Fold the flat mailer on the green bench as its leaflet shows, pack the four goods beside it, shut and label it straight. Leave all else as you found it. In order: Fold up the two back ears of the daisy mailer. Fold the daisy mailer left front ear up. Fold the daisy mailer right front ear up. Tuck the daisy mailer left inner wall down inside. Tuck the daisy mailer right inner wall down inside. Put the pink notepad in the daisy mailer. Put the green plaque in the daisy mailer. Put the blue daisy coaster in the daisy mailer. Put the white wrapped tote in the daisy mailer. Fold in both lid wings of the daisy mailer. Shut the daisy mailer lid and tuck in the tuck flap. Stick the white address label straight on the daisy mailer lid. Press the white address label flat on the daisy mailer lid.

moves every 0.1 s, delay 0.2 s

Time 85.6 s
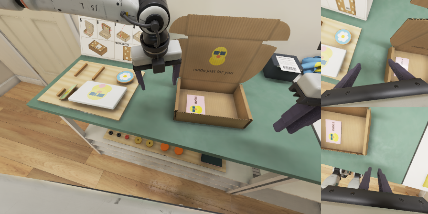C553 R587586297500600499599500486024e632525238 L492589346503597524597492522105e420507307 E509553

L445505505494483497500e460506485
L445506505494482497500e461505482
L445505505494482496500
L444505505494482496500
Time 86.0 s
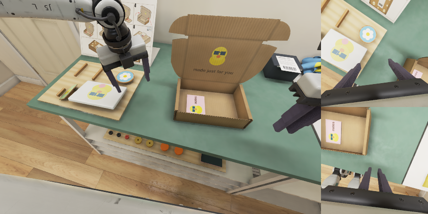C553 R587586297500600499599500486024e632525238 L468591348503599517587489548105e402510300 E509553

L445506505494482497500
L446506505494483497500
L445505505495483497500
L445505504495482497500e479508481
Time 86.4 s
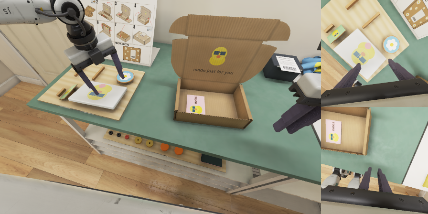C553 R587586297500600499599500486024e632525238 L444593350506599509570490570105e387515291 E509553

L445505504494482497500e483507483
L446505505494482496500e486509486
L446506504494482496500e489509489
L446506504495483497500e492507492
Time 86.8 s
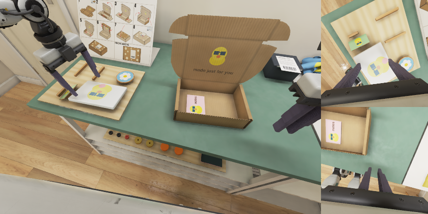C553 R587586297500600499599500486024e632525239 L420596352511599502548493587105e379520284 E509553

L450505504495484497500e495505494
L469503502497490498500
L489501501
hold
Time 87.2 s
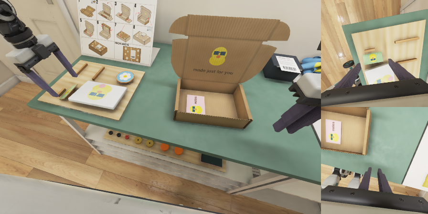C553 R587586297500600499599500486024e632525238 L400598353516599498528497596105e377522281 E509553

hold
hold
hold
hold
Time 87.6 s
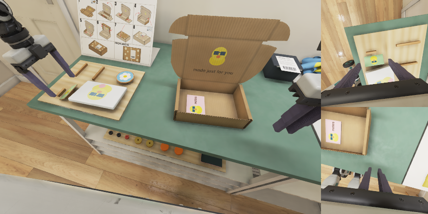C553 R587587297500600499599500486024e632525239 L400598354515599498528497596105e377522281 E509553

L501500501
hold
L501500500
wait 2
L500513499499499501500
